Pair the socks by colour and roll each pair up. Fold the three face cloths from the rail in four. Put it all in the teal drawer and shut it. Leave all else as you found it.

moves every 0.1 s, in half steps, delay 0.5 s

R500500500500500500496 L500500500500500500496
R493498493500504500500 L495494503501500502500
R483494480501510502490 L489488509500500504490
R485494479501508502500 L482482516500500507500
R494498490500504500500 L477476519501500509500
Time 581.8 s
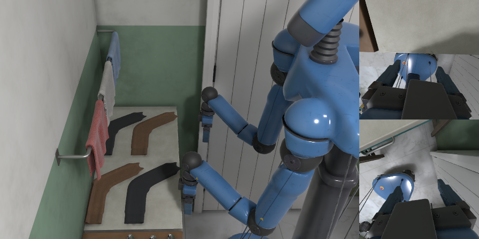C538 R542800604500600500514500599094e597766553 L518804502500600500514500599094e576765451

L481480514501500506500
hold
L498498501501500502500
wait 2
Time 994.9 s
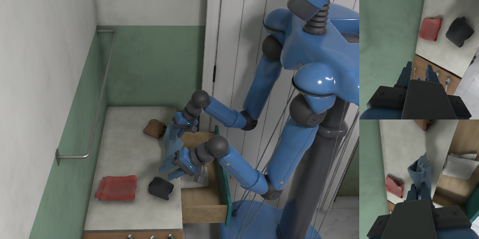C538 R504773566454589498582543538014e588770595 L493751491424564507564577502039e593771495

R537530463510466492500
R532534463507466491500
R526536463506464489500
R522538465505464487500
R518540465504466488500
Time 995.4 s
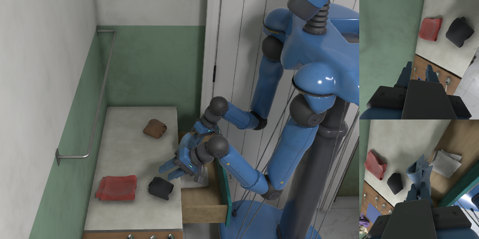C538 R523778557458591495567534566013e598772599 L493751492424564507564577502039e593771495

R513542462502466488505
R507542465498466490500
R501544467496468491500
R499544470496470491500
R499542472494472492500
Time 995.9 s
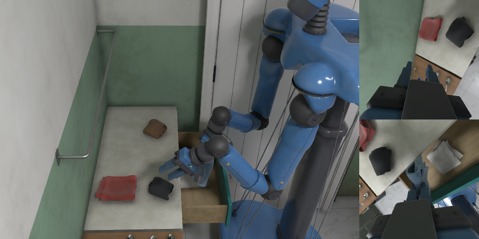C538 R531787547470595490544523587013e600772599 L493751492424564507564577502039e593771495

R497538473494474492500
R497536477494476492500
R499532481495480493505
R498524484496486495500
R499512492499492498500
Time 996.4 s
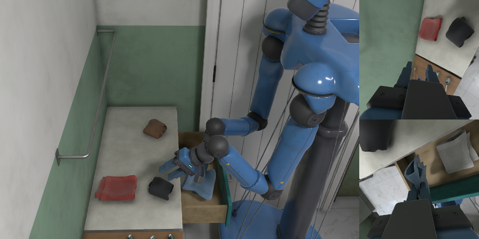C538 R533799537484597483517520596012e598771597 L493751492424564507564577502039e593771495

hold
hold
hold
hold
hold
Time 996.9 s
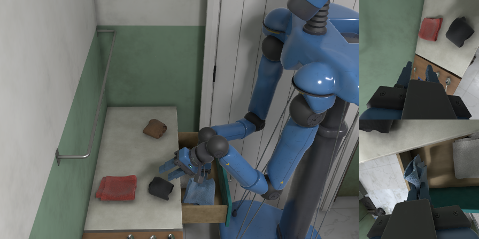C538 R532809531495597476500524597011e595771595 L493751491424564507564577502039e593771495

hold
R500500500498498501500
hold
hold
hold
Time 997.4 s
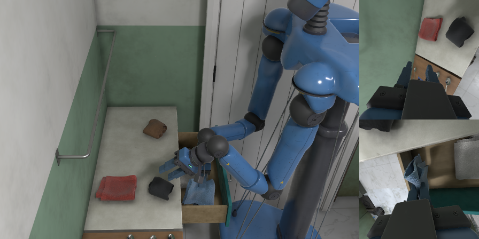C538 R532809531495597476499524597011e595771595 L493751492424564507564577502039e593771495

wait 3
R498508496497500499500
R498516494493500499500
R495522493488498498500
R495526493487498499500
R495526493485500500500
R494526496484500498500
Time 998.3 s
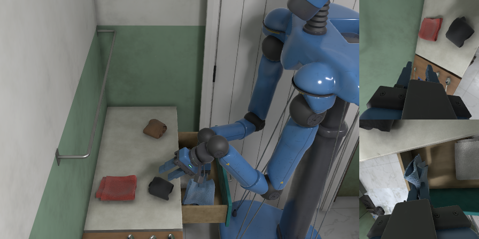C538 R532809531495597475498524597011e595771595 L493751491424564507564577502039e593771495

R494522507486498497500
R494520518488498498500
R495520526488500498500
R494520533488500498500
R496522536490498498500
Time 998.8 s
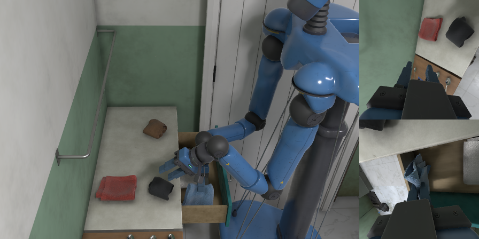C538 R531816529497594466498534594011e596771597 L493751491424564507564577502039e593771495

R496522536490498498500
R497524536493500499500
R499526535493500499500
R499530533
R498534531496500500500
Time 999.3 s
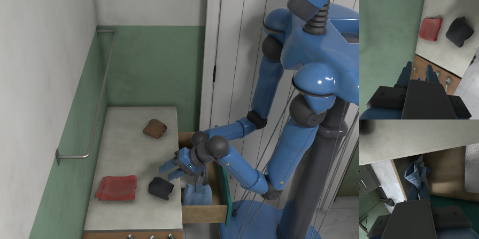C538 R529822534499589455498545589010e599772600 L493751491424564507564577502039e593771495

R499536529494500500500
R498536527
R500534522
R499530518
R501528517
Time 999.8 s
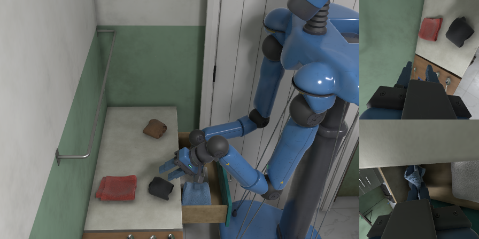C538 R528829544501586449498551586010e602772603 L493751492424564507564577502039e593771495

R500526515
R501522513
R499516509
R500508504
hold
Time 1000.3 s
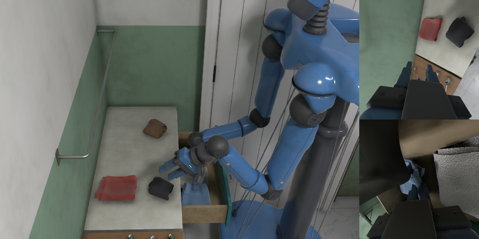C538 R528839551501585447498553585010e603772603 L493751492424564507564577502039e593771495

hold
R500498496500500500510
R501498491500500500511
R500498489
R500496489500500500517
